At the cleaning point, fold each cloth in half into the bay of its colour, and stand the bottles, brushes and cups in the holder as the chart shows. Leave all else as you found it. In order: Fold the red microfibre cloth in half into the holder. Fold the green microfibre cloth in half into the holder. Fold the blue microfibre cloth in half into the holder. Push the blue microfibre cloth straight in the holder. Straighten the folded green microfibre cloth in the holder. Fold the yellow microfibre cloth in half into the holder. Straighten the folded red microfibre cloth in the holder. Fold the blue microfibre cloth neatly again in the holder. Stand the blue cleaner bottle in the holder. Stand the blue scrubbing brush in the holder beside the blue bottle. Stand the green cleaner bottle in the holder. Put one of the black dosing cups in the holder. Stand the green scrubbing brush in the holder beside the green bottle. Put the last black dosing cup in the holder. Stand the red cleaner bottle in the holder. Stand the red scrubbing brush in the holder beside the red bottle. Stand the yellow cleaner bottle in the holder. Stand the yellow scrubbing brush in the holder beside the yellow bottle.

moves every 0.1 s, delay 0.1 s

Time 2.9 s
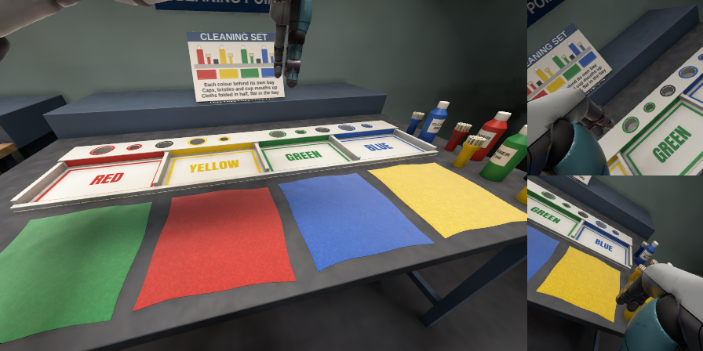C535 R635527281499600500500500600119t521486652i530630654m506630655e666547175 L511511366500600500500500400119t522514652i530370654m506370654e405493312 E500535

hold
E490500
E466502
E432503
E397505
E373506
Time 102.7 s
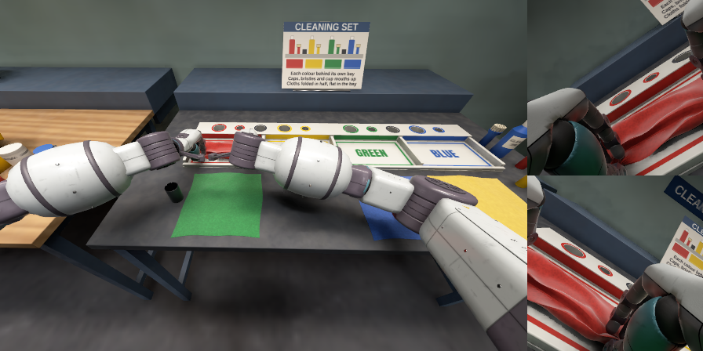C545 R483617393501594534502466594010t521544653i530574655m506574655e592587312 L437616394500594535498535406009t522455652i530427654m506426654e347568276 E500546

R500501499t500492500i500504500m500504500 L499501499t499509501i500496500m500496500
Rt500493500 Lt499510501i500497500
Rt500492501 Lt499510501
Rt500493501 Lt499511502
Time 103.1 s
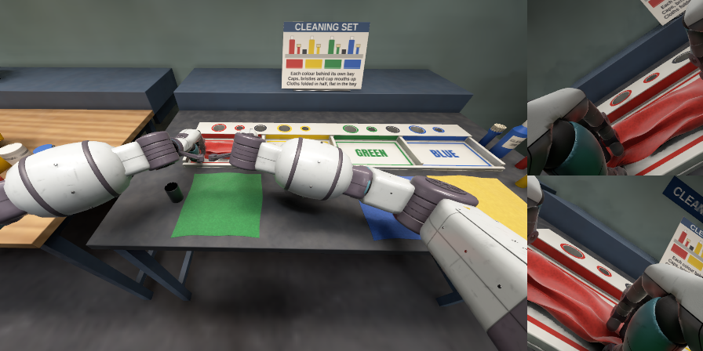C545 R483617393501594535502465594019t521539652i530578655m506578655e593587312 L436616394500594535498535406017t522459652i530422654m506421655e347568276 E500546

Lt499511502
Rt500493501 L500502499t499512502
Lt499512502
Lt499513502
hold
Rt500493502 Lt498513502
R500501499 L500502498t498514502
R500499497 L500500495
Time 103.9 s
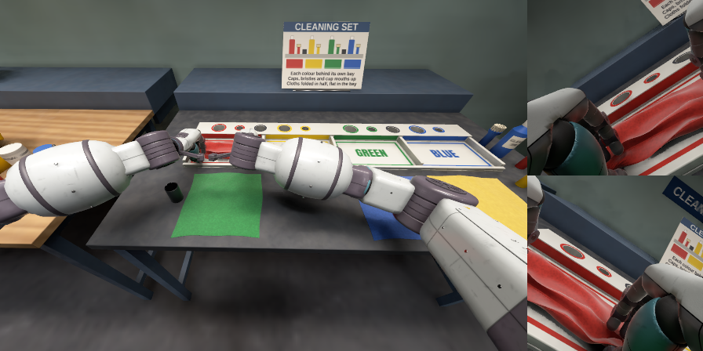C545 R483617393501594535502465594021t522537653i530579655m506579655e593587312 L436616394500594535499535406019t522461652i530421654m506421655e347568276 E500546

R500496495499499500500t499493502e503496501 L499497493t498515503
R500492492e504494502 L499492490
R500487490e503493502 L498489489499501500500t499516503
R500484491497500500500e501492503 L499486489496501499500
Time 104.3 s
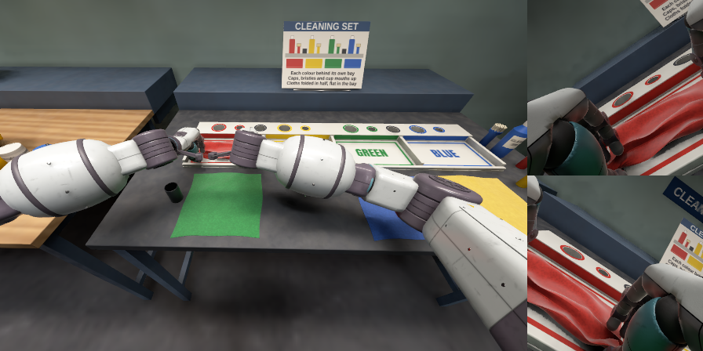C545 R484614391501594534502466594022t522536654i530579655m506579655e594585312 L436613392500594535499535406021t521462653i530421654m506421655e346567274 E500546

R500482493494500500500e499489505 L499484492493501500500
R500482497492500500500t500501500 L499482497492500500500t500499499
R501483500491500500500t501505499 L498482501492500500500t501490498
R502481501491500500500 L499482501491500500500t501488498
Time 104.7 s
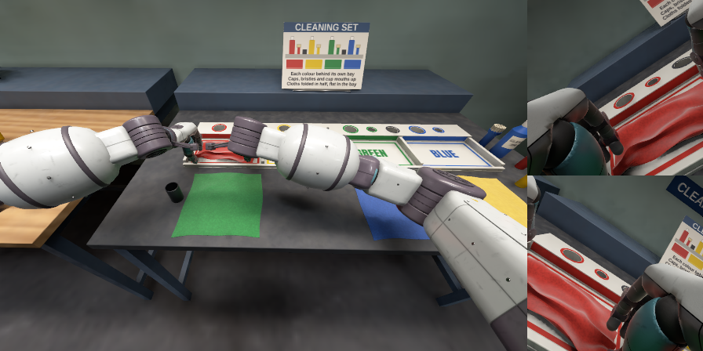C545 R484608389500596527502473596027t521532655i530579655m506579655e594582314 L436607390501596527498527404032t521474655i530421654m506421655e345562275 E500546

R502481500492500500500t500504499 L498481501491500500500
R501481500492500500500t500502499 L499480500492500500500
R501482500492500500500 L499482500492500500500
R501485500493500500500e497487507 L499485500493500501500e503488509
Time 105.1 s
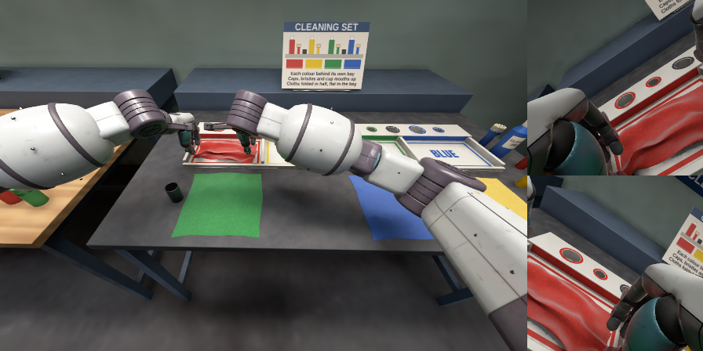C545 R484601389500599516502484599022t521537653i530579655m506579655e592578317 L435600389501599516498516401023t522464653i530421654m506421655e346558278 E500546

R501489500495500500500 L499490500495500501500
L499494500
L500497500499500500500
R499500500
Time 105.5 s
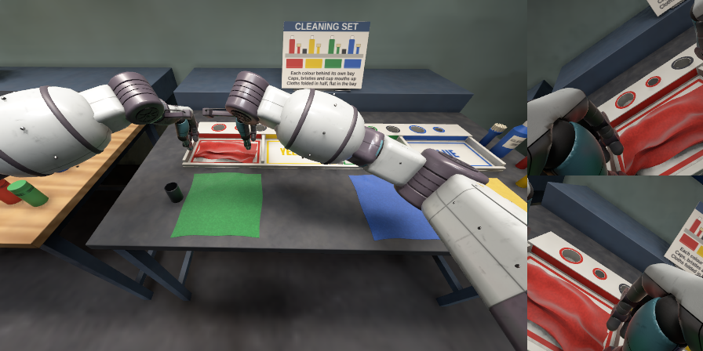C545 R485596388500600510502490599022t521537653i530579655m506579655e591573319 L435596389500600510498510401023t522464653i530421654m506421655e347554281 E500546

hold
hold
R501500493499500500500t500499500i500501500m500501500 L501500494t500501500i500499500m500499500
R503499486i500502500 L503500486499500500500t500502500i500498500m500498500
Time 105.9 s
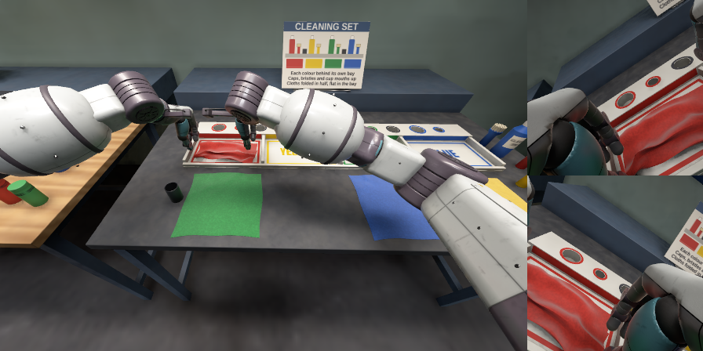C545 R485596388500600510502490600022t521537653i530579655m506579655e591573319 L435596389500600510498510400023t522464653i530421654m506421655e347554281 E500546

R504498476498500500500t500498500i500502500m500502500 L505499476498500500500i500498500
R505498470498500500500t500499500 L507498470498500500500i500498500
R505499466497500500500t500497500i500502500m500502500e510502495 L508498467497500500500t500502500i500498500m500498500
R506499466497500500500t500499500i500501500 L508498467497500500500
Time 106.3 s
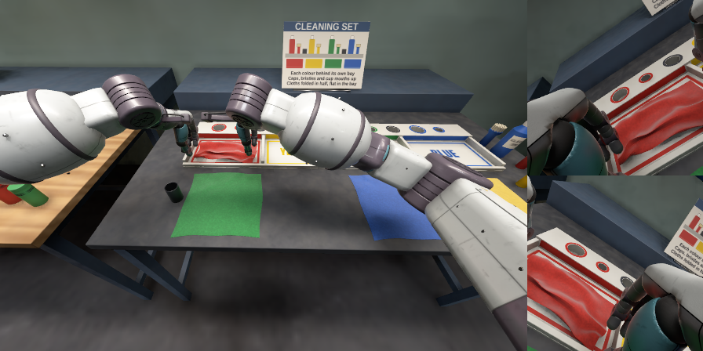C545 R486596380500600508502492600025t521535653i530581655m506581655e593575317 L437595381500600508498508400026t521465653i530419654m506419655e345554278 E500546

R506498467497500500500t500497500i500503500m500502500 L508498467497500500500t500502500i500498500m500498500e494495491
R505499466496500499500t500499500i500501500 L508499466497500500500e494495491
R505498466496500499500t500497500i500503500m500503500 L507499466496500500500t500502500i500498500m500498500e494493492
R505499466t500499500i500501500m500501500 L507500467496500500500t500501500
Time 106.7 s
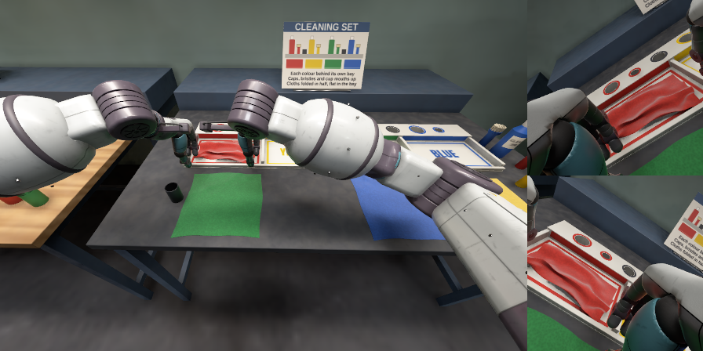C545 R488595366499600504502496600030t521533653i530583655m506583655e597576315 L440595367501600505498505400030t521467653i530417654m506417655e343553274 E500546

R505502467497500500500t500497500i500503500m500503500e507499497 L506502469497500500500t500502500i500498500m500497500
R504506469497500500500t500499500i500501499m500501499e510489499 L506505470497500500500m500499500
R503510471t500497500i500502499m500503499e509489499 L503510471t500503500i500498500m500498500
R501514472t501499500i500501500m500501500e508492499 L503514473t500502500m500499500
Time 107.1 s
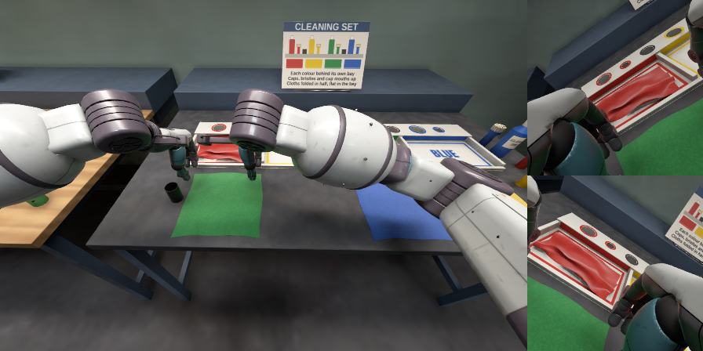C545 R490597351499600501502499600034t521531653i530585654m506585654e600576314 L442596353501600501498501400034t521469653i530415654m506414655e340552270 E500546

R500515477t501497500i500503500m500503500e505499498 L501515479t500503500i500497500m500497500
R500512484e502502498 L500513485i500498500m500498500
R500507492t500498500e500503499 L500508492
R500503498
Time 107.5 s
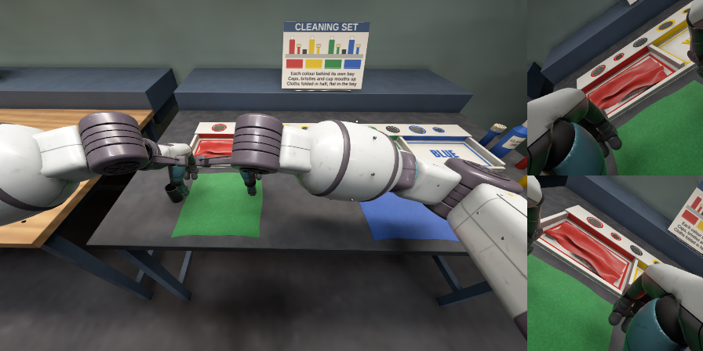C545 R490601343500600501501499600039t522528653i530588654m506588654e603575313 L443601345500600500498500400039t521472653i530412654m506412655e338553266 E500546

hold
hold
hold
R500503500 L500503500
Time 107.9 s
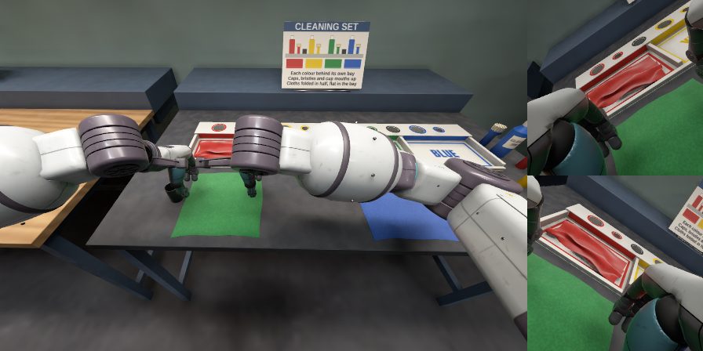C545 R490602343500600500502500600040t522528653i530588654m506589654e603575313 L443601344500600500498500400040t521472653i530412654m506412655e338553266 E500546

R500507500 L500506500
R500512500 L500511500
R500514500 L500514501
R500516499 L500516500
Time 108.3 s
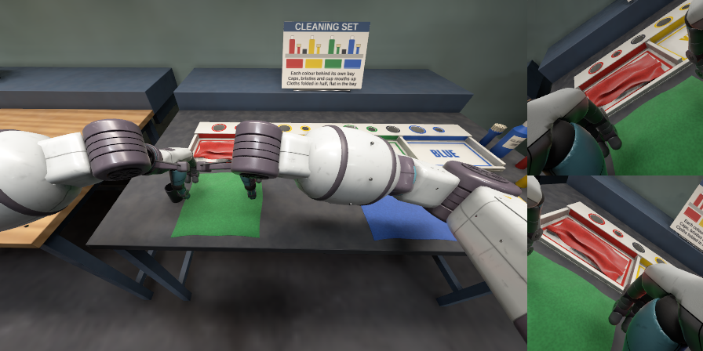C545 R490605343500600500501500600040t522528653i530588654m506589654e603576312 L443604344500600500498500400040t521472653i530412654m506412655e338554266 E500546

R500516500 L499516500
R499517500499500500500 L500516499
R499516500e500505497 L500516500500500501500
R499516499e501504497 L500517500
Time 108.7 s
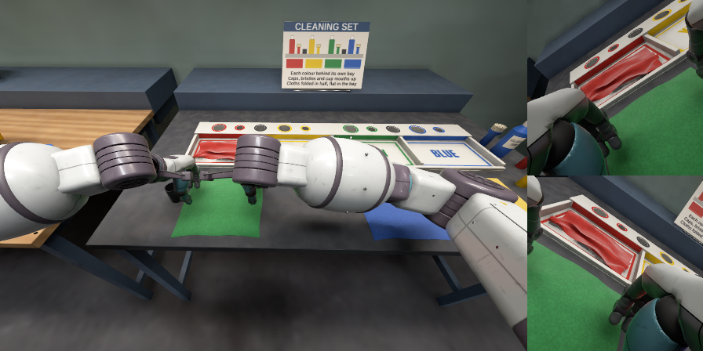C545 R490612343500600499502501600040t522528653i530588654m506589654e603580311 L443611344500600500498500400040t521472653i530412654m506412655e338556265 E500546

R500515500 L500516500
R500514499500500500500 L500513500
R500509500 L500509500
R500505500 L500505500
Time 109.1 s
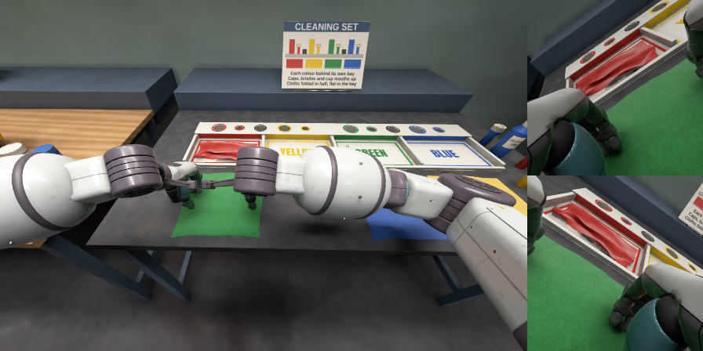C545 R490617342500600499502501600040t522528653i530588654m506589654e604582309 L443616344499600500498500400040t521472653i530412654m506412655e339559265 E500546

hold
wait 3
R500502500 L499502500
R500503500 L500503500
R500503500 L500503500
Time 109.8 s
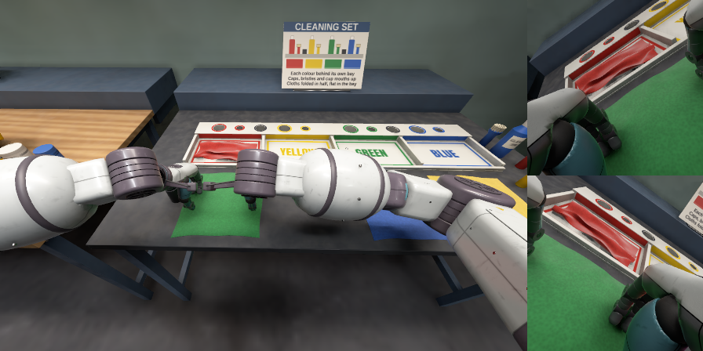C545 R490619342500600499502501600040t522528653i530588654m506589654e604583309 L443618344499600500498500400040t521472653i530412654m506412655e339559265 E500546

R500502500 L500502500
R500503500 L500503500
R500503500 L500503500
R500503500
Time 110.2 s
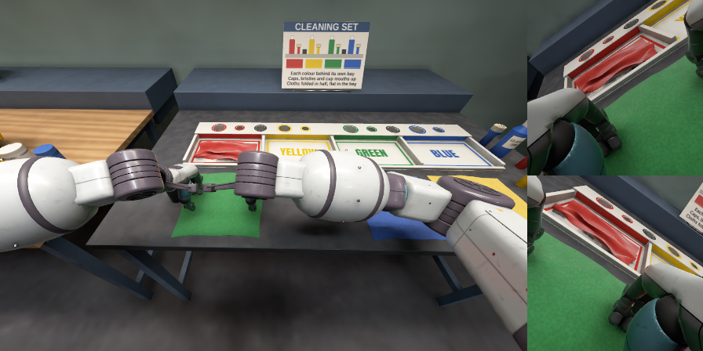C545 R490620342500600499502501600040t522528653i530588654m506589654e604583308 L443619344499600500498500400040t521472653i530412654m506412655e339560265 E500546

R500503500
Lt501500500
Ri500500501m500499501
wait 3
L500503500
R500504500500500499500 Li499500500
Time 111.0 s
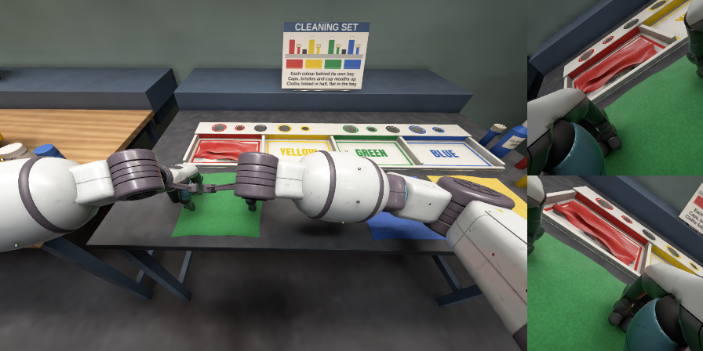C545 R490620343500600500502500600040t521528653i530588655m506588655e604584309 L443619344499600500498500400040t521472653i530412654m506412655e339560265 E500546

R500503500501500499500 L500503500499500500500
hold
R500503500i499501499
hold
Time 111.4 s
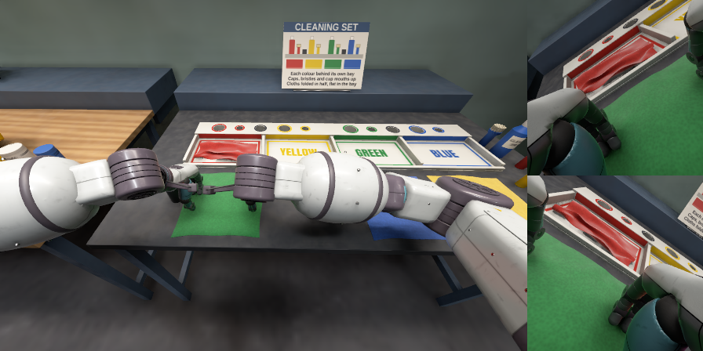C545 R490620342501600501502499600040t521528653i530588655m506588655e604584309 L443619344499600500498500400040t521472653i529412654m506412654e339560265 E500546

Ri500500499
hold
Li500500501
Rt500500501i500500501
hold
Rm500500499 Li501499500
Rt500501500i500499500m500499500 Lt500499500i500503500m500501500
Rt500506499i500496499m500497499 Lt500495499i500505499m500502499
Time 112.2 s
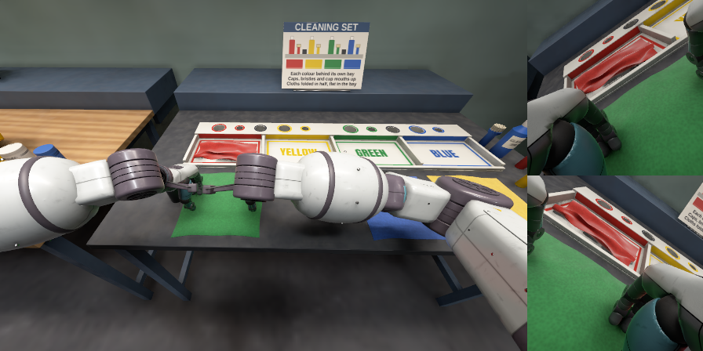C545 R490620342501600500502500600039t521528654i530588655m506588654e603584309 L443619344500600500498500400040t522472653i530412655m506412655e339560265 E500546

Rt500501500i500498500m500499500 Lt500492498i500508498m500503499
R500502501
Rt500502499 Lt501491498i500508498m500503499
R500500501500500500500t501507499i500497499m500498500 L500500501500500500500t501490498i500507499m500504499
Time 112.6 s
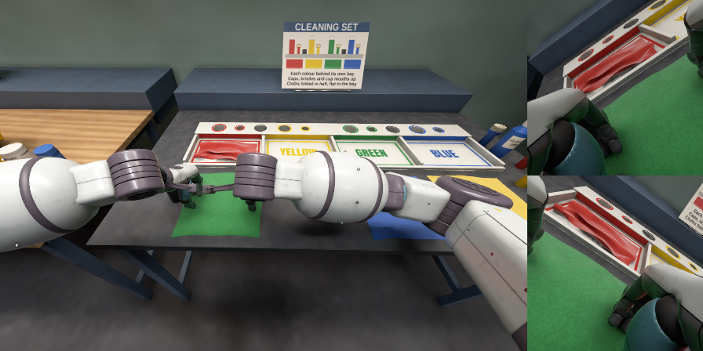C545 R490620342501600500502500600037t521529654i530586655m506587654e603584309 L443619344499600500498500400028t522465651i530419653m506414654e339560265 E500546

R500500500t501512498i500494499m500496500 L500500500
Rt501511498i500494498m500496499 L500500500t500494499i500504499m500504500
Rt500508498i500495499m500497499 Lt500495499i500504499m500504500
Rt500505499i500496499m500497499 Lt500496500
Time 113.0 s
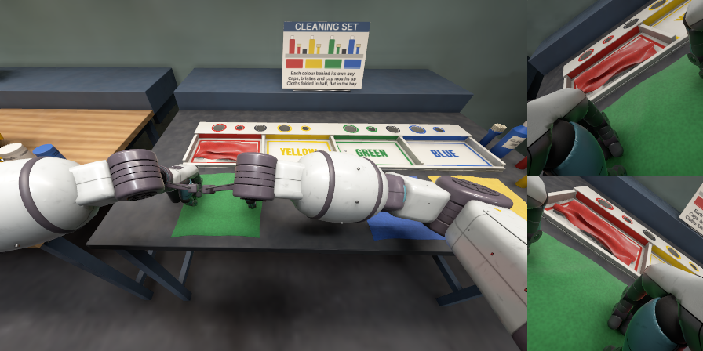C545 R490620342501600500502500600022t522540652i530580653m506583654e603584309 L443619344499600500498500400014t523456650i530425652m506418653e339560265 E500546

Rt499491502i500505502m500502501 Lt499512504i500491503m500498502
Rt499489502m500503501 Lt499516504i500488503m500494502
Ri500506501 Lt499514503
Rt500497501i500501500m500500501 Lt499504501i500497501m500499501
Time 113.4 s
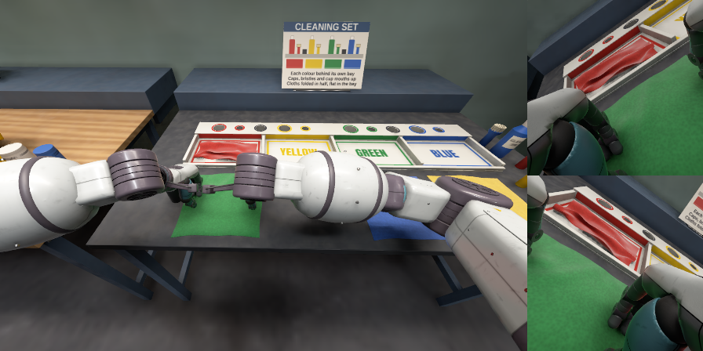C545 R490620342501600500502500600030t521533653i530584655m506584654e603584309 L443619344500600500498500400026t522464653i530419654m506417654e339560265 E500546

Rm500499500 Lt499501500i500499500m500500501
Rt501500500i500501500m500501500 L500501500i500499500
Rt500496500i500504500m500504500 L500500499t500504500i500494500m500496500
R500499500t500493500i500507500m500507500 Lt500507500i500492500m500491499
R500498500t500494500 L500499499t500507500m500489499
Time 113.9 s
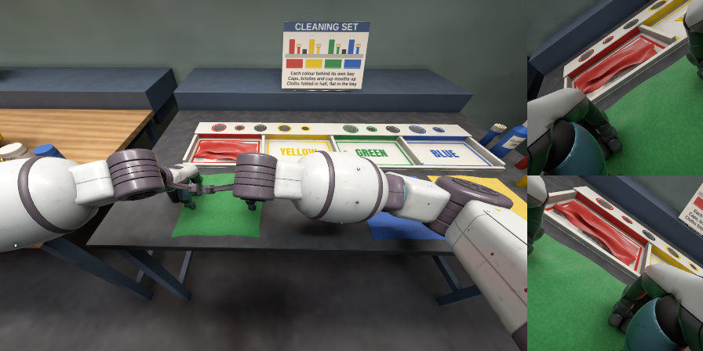C545 R490620342501600500502500600036t521530653i530586655m506586655e603584309 L443619344499600500498500400033t521469653i530415655m506415655e339560265 E500546

R500498501i500503500 L500498499m500493500
L500498499500500499500m500499500
R501499500 L500498499m500502500
L500499499
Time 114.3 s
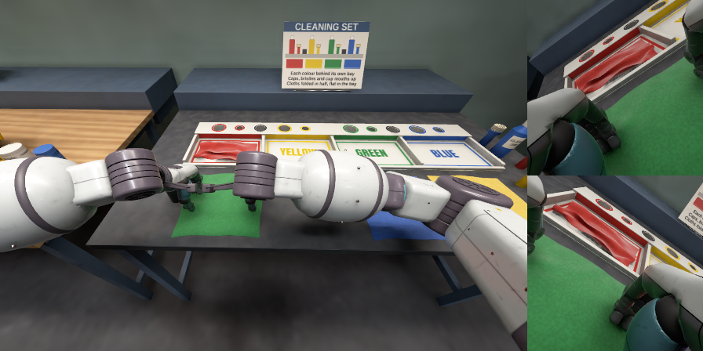C545 R490619342501600500502500600045t521526653i530591655m506591655e603583309 L443618344500600500498500400046t521474653i530410654m506407654e339560264 E500546

hold
Lm500501500
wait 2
L500501500
R500502500 L500502500
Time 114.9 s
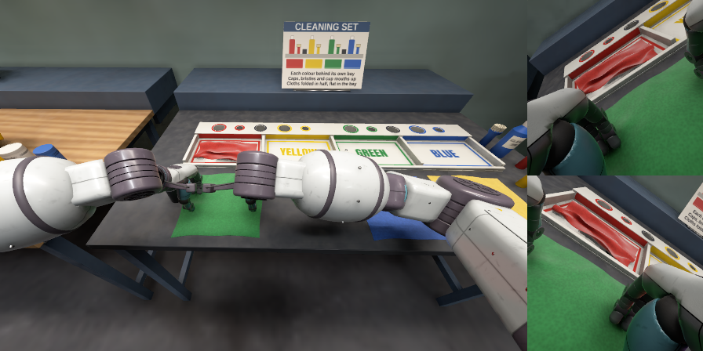C545 R490619342501600500502500600045t521526653i530591655m506591655e604583309 L443618344500600500498500400045t521475653i530410654m506409654e339559264 E500546

R500504500 L500504500
R500505500 L500505500
R500505501 L500506500
R500506501 L500506500
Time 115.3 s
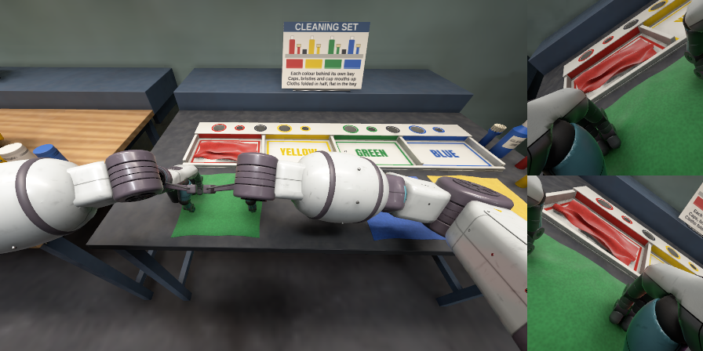C545 R490620342501600500502500600045t521525653i530591655m506591655e604584309 L443619344500600500498500400045t521475653i530410654m506409654e339560264 E500546

hold
R500505501
Lt501501500
L500505500m500500501
R500504500 Li501500501
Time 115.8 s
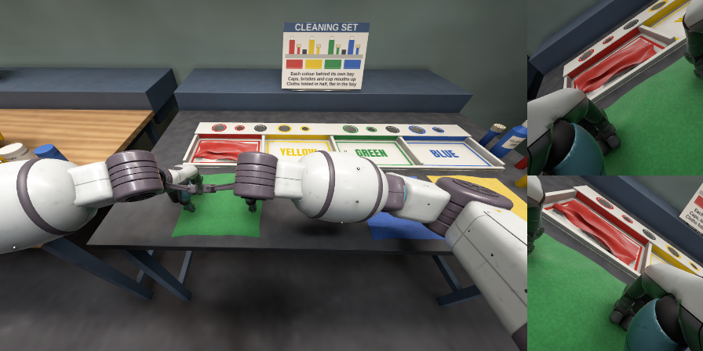C545 R490620343500600499502501600045t521525653i530591655m506591654e604584309 L443619344500600500498500400045t521475653i529409654m506409654e339560265 E500546

hold
Lt502500501
Li501499500
Rm500499500
Lm499499500
Rt501499501
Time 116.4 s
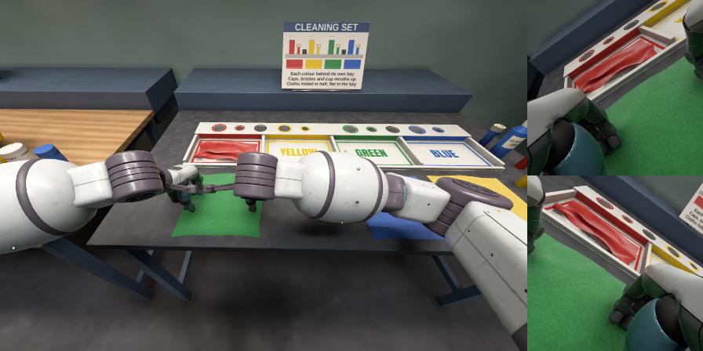C545 R490620343500600500502500600045t521526653i530591655m506591654e604584309 L443619344500600500498500400045t521474653i530410655m506409655e339560264 E500546

hold
R500505501 Lt502501500
R500505501 Li500499500
Rt501498500 Lm500499500
Rt501500500i500499500m500499500 Lt502499500i499500500m500501500
R500504501t501501500i500498500 Lt501497500i500502500
Rt500502500i500499500 Lt501493499i500504499m500502499
Rt501506499i500497499m500498499 L499505500t502489498i500507499m500504499
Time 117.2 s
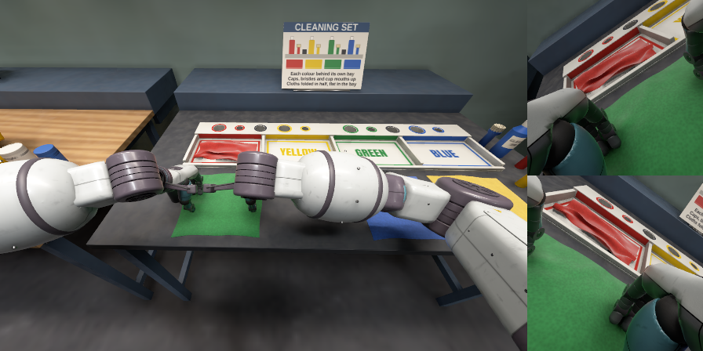C545 R490620343500600499501501600044t521526653i530590655m506590654e603584309 L443619344500600500498500400044t521474653i530410655m505409654e339560265 E500546

R500505500t501510498i500495499m500497499 Lt502488498i500507499
Rt501515498i500492499m500496499 Lt502486498i500507499m500504500
Rt501514497 Lt501489498i500506499m500504500
Rt501513498i500495499m500496500 Lt501492499i500507499
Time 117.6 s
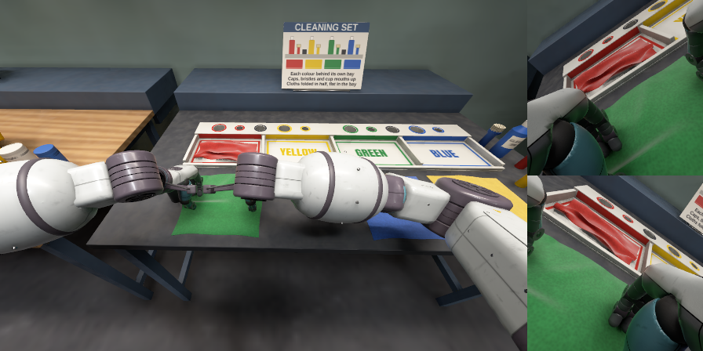C545 R490620342500600499501501600032t521532652i530583654m506587654e603584309 L443619344500600500498500400029t522463652i530415654m505414654e339560264 E500546

Rt501509498i500496499m500496499 L500505500t500495499m500504499
Rt500503500i500498500m500497500 Lt500499500i500504500m500503500
R500504500t500499501i500500501 Lt499503501i500502500
Rt499496501i500501501m500499501 Lt499505502m500500501
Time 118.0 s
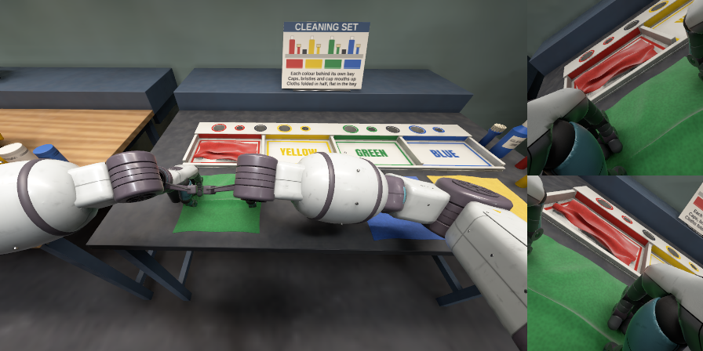C545 R490620343501600501502499600020t522542651i530579653m506584653e604584308 L443619344501600501498501400020t522458651i530418654m506417653e339560264 E500546

Rt499496502i500502501m500498501 Li500501500
R500505499t499495502 L499506499t500504501
hold
Rt499495501i500502500m500499500 Lt499505501
Rt499494501 L500505499t499507502i500498501
Rt499493502i500502501 Li500500501
R500505499t499495502i500502501m500500501 Lt499506502i500498501
Ri500499501m500497501 Lt499504501i500502500m500502500
R500505499499500500500t500499500i500499500m500499500 Lt499500500m500501500
